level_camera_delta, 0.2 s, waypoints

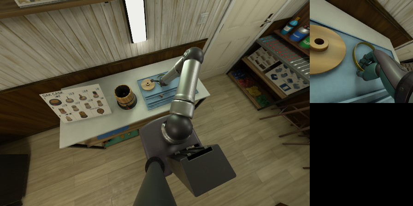R 69 896 641, -1 100 -1, 10 1 100, 11, tips 15 33 125, 21 59 125, 4 59 125, -13 57 122, -27 58 110. Base. Camera 919, 0 90 43, 100 0 0

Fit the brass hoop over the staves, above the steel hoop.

R500502500501500499491t500506499i500496500m500495500r500494500l500495500
